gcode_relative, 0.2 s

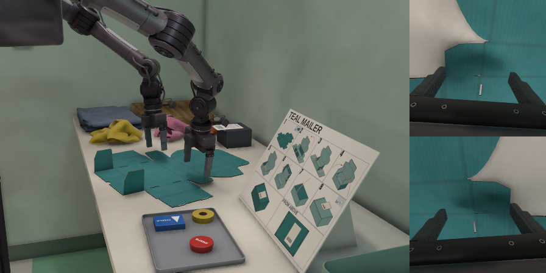R 518 -149 52, 0 15 -99, 0 -99 -15, 105. L 517 116 52, 0 -15 -99, 0 -99 15, 105. Base. Camera -248 -1268 535, 56 78 -27, 82 -58 1

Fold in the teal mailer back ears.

T1 G91 G1 X0.0 Y-8.4 Z-10.8 A7.4 B0.1 C0.1 S105.0
T2 G91 G1 X0.0 Y8.1 Z-11.3 A-7.7 B0.3 C-0.1 S104.7
